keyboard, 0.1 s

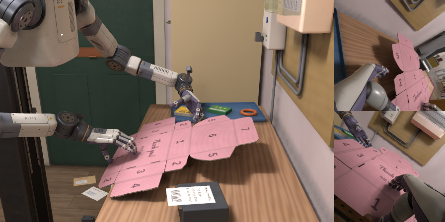R -171 546 1087, 43 90 9, 90 -43 3, 83, tips 14 -2 124, 21 96 125, 4 96 126, -12 97 122, -28 97 106. L 63 477 1327, -50 22 -84, -84 -35 41, 96, tips 15 12 123, 21 -106 124, 4 -106 125, -13 -107 122, -28 -104 102. Base. Camera 1331, -1 34 94, 100 2 0

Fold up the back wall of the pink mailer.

R> z2 thumb 1 -1 -1 L> a2 r2 s17 k2 j2
